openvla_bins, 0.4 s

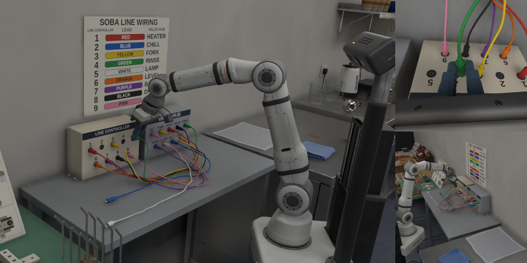R -223 16 1559, -43 77 47, -49 23 -84, 12. Base. Camera 681, 9 -94 -32

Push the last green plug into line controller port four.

117 147 145 124 160 138 1 128 128 128
